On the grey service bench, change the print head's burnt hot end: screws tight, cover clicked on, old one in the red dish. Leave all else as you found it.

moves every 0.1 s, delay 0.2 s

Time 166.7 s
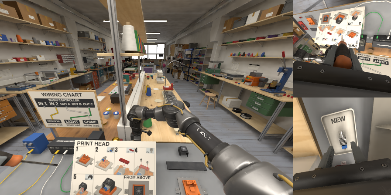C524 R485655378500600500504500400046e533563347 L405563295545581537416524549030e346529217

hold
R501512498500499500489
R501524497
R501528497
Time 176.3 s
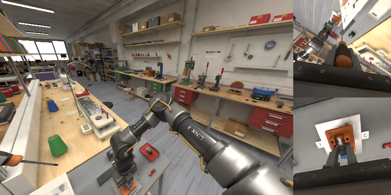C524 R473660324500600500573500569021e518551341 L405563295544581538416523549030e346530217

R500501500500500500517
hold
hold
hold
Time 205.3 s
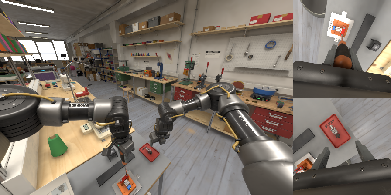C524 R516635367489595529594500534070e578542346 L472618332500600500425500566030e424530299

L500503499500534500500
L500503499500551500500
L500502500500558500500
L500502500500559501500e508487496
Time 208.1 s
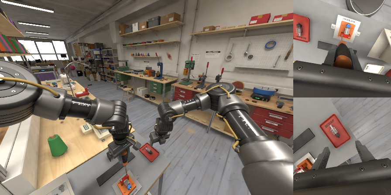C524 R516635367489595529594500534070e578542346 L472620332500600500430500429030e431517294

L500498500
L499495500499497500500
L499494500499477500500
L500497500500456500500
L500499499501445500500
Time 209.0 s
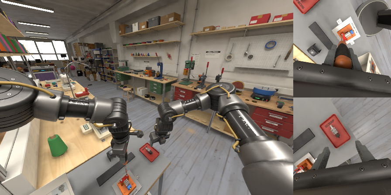C524 R516635367489595529594500534070e578541346 L472618332500600500505500400030e428521296

L501500499500443500500
L501500499500443500500
L500500500500442500500
L500500500500442501500e500503501
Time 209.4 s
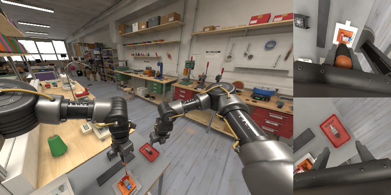C524 R516635367489595529594500534070e578542346 L472618332500600500577500436030e424527298

L500500500500443500500e501500500
L501499499500443500500e501497499
L501500499500442500500
L500500500500442500500e502499500
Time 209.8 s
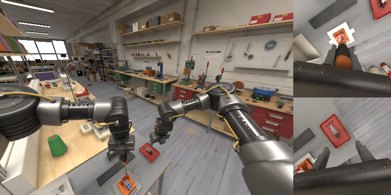C524 R516635367489595528594500534070e578542346 L472618332500600500600500502030e424529298

L500500500500442500500
L500499500500442500500e502497499
L500500500500443500500
L499499500500443500500e501497499
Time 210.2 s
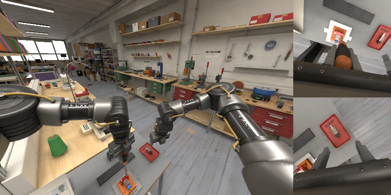C524 R516635367489595529594500534070e578541346 L472618332500600500557500582030e424530299

L500500500500442500500
L499500500500442500500e502498500
L500500500500443500500e500500500
L499499500500442500500e501497499
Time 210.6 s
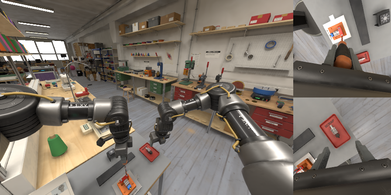C524 R516635367489595529594500534070e578541346 L472618332500600500478500598030e424530299

L500500499500446500500e500500500
L500503500500466500500
L501506500500490499500
L500504500500520499500
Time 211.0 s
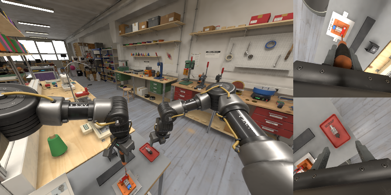C524 R516635367489595529594500534070e578541346 L472618332500600500416500554030e424529299

L500503499500544500500
L500503499500556500500
L500502499500559500500
L500502500500558501500
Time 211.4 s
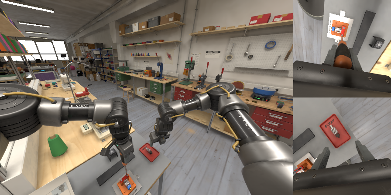C524 R516635367489595529594500534070e578541346 L472619332500600500432500573030e424529299

L500502500500559501500
L500502499500558500500
L500502499500559500500e510486495
L500502499500559500500
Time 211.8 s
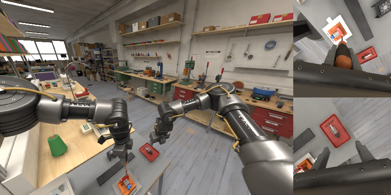C524 R516635367489595529594500534070e578541346 L472619332500600500518500598030e426525297

L499502499500558501500
L499502499500559501500
L499502500500559501500e507493497
L499502500500558500500
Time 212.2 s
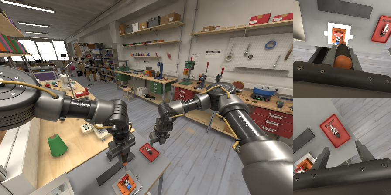C524 R516635367489595529594500534070e578541346 L472620332501600500579500562030e429520295

L499502500500559500500e501500500
L499502499500558500500e499503501
L499502500500558500500e500501501
L499502500500558500500e500501501
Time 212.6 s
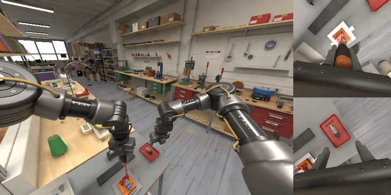C524 R516635367489595529594500534070e578541346 L472620332500600500596500472030e431517294

L499502500500559500500e501501501
L499502500500558500500e500502501
L499502500500558500500e498504502
L499502500500559500500e500502501
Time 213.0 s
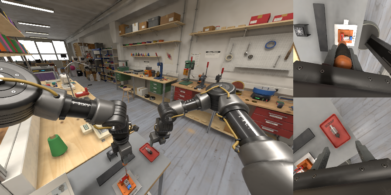C524 R516635367489595529594500534070e578542346 L472620332500600500545500411030e431518294

L499502500500559500500e502500500
L500502500500558500500e501501500
L500502500500555500500
L500502500500535500500
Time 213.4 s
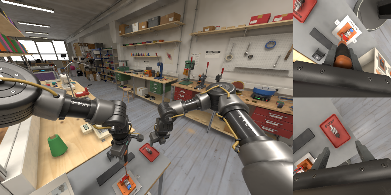C524 R516635367489595529594500534070e578541346 L472620332500600500464500407030e431517294

L500502500500514500500
hold
hold
L500498500
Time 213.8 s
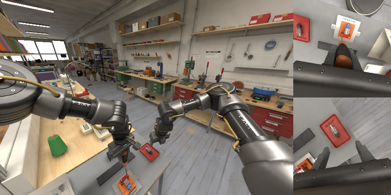C524 R516635367489595529594500534070e578541346 L472619332500600500430500429030e432516294

L500495500500497500500
L499495500500478500500
L499497499500456500500
L500499499500444500500
L500500500500442500500
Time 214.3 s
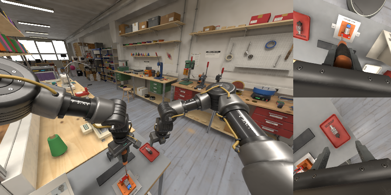C524 R516635367489595528594500534070e578541346 L472618332500600500433500426030e431516293

L500500500500443500500
L500500499500442500500
L500500499500442500500
L500500499500443500500
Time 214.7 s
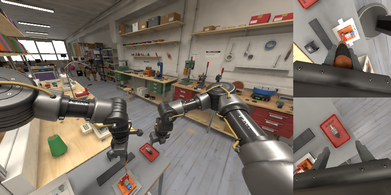C524 R516635367489595529594500534070e578541346 L472618332500600500515500401030e427521296

L500500500500442500500
L500500500500442500500
L500500499499443500500e498508503
L501500499499443500500e502501501
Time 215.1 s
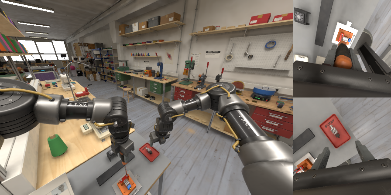C524 R516635367489595529594500534070e578541346 L472618332500600500583500445030e424527298

L501500500500443501500e502500500
L501499500500443501500e502499500
L500499500500442500500e500500500
L500500500500442500500e500499500
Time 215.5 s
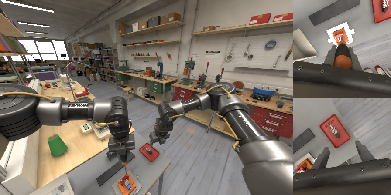C524 R516635367489595529594500534070e578541346 L472618332500600500597500523030e424529299

L500500500500442500500e500501500
L500500500500443500500e501499500
L500500500500443500500e500500500
L500499500500442500500e500499500
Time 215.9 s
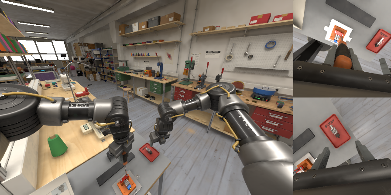C524 R516635367489595529594500534070e578541346 L472618332500600500548500588030e424530299

L500500500500442500500e499501500
L499500500500442500500e500500500
L499500500500443500500e500501500
L500500500500446500500e501499500
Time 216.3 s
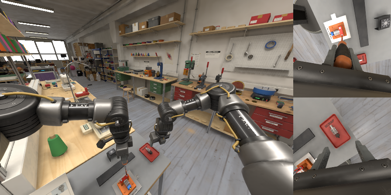C524 R516635367489595529594500534070e578542346 L472618332500600500468500595030e424530299

L500502500500465500500
L500505499500489500500
L500505499500518500500
L500503500500539500500
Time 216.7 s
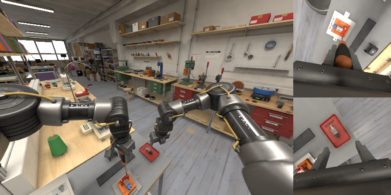C524 R516635367489595529594500534070e578541346 L472619332500600500416500554030e424530299

L500503500500550500500
L500502500500553500500
L500502499500553500500
L500502499500553500500
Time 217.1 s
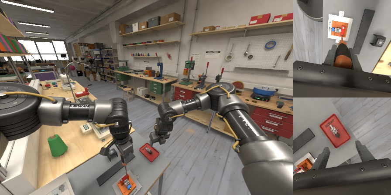C524 R516635367489595529594500534070e578542346 L472620332500600500444500583030e425528299

L500502499500552501500e509488496
L500502499500552501500
L500502499500552500500
L500502499500552500500e509488495
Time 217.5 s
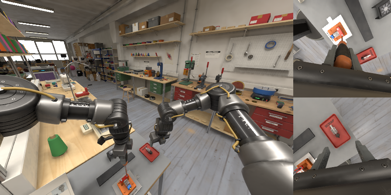C524 R516635367489595529594500534070e578542346 L472620332500600500515500599030e427524297

L499502499500553500500
L499502499500553500500e507493497
L500502499500554501500e505497499
L500502500500553501500e504500500
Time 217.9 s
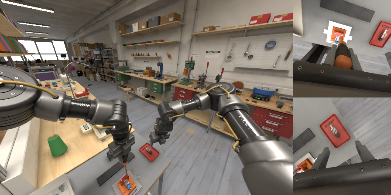C524 R516635367489595529594500534070e578542346 L472620332501600500577499564030e430519295

L499502500500553500500
L499502500500550500500e501500500
L499502499500534500500
L499501499500515500500
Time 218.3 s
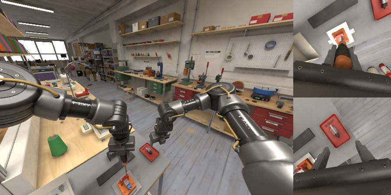C524 R516635367489595529594500534070e578541346 L472620332500600500600500496031e431518294

hold
L500501500
hold
hold
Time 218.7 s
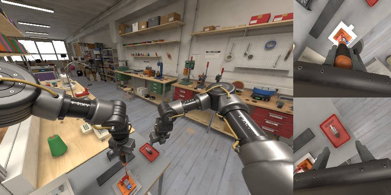C524 R516635367489595529594500534070e578541346 L472620332501600500595500468029e431517294

L500502500500518500500e501501501
L500502500500533500500e500502501
L500502500500541500500
L500502500500542500500e500502501
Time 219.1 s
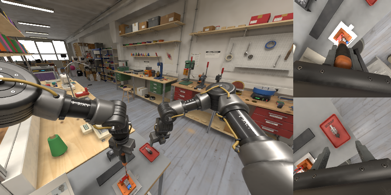C524 R516635367489595529594500534070e578542346 L472620332500600500592500461029e431518294

L500502500500543500500
L499502500500540500500e500501500
L499502499500527500500
L500502499500513500500
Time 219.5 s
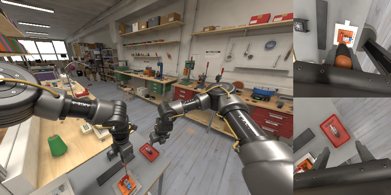C524 R516635367489595529594500534070e578542346 L472620332500600500558500418029e431518294

hold
hold
L500502500500497500500
L500501500500491500500
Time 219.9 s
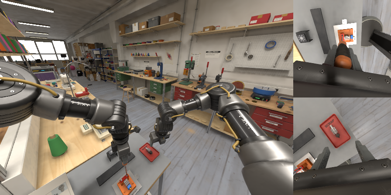C524 R516635367489595529594500534070e578541346 L472619332500600500540500408029e431517294

L500496500500492500500
L498492498500495500500
L488492488500491500500
L479496479500482500500
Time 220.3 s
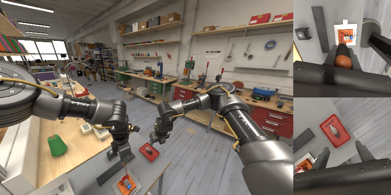C524 R516635367489595529594500534070e578541346 L472619332500600500547500412029e431518294

L482499483500466500500
L491500492499452500500
L499500499499445500500
L503500501500444501500
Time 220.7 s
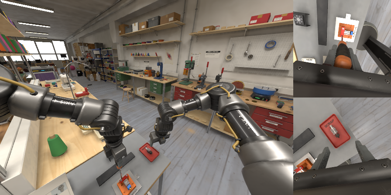C524 R516635367489595529594500534070e578541346 L466617326500600501569500427029e422516292

L502500501500443501500
L501500499500444500500e495510504
L499500499500444500500
L499500499500443500500
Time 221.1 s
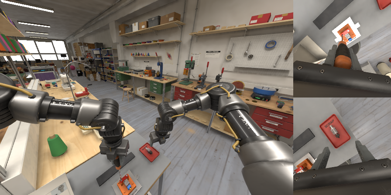C524 R516635367489595528594500534070e578541345 L466617326500600500600500499029e418521294

L500500500500443500500
L501500501500444500500e497509503
L501500500500443500500
L501500500500444500500e501500500
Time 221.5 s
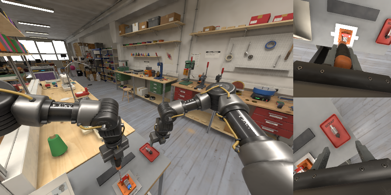C524 R517635367489595529594500534070e578541346 L466617326500600500570500571029e416526296

L499500499500443500500
L500499500500444500500e502496499
L500500500499444500500e501499500
L500500500499444500500e501501501
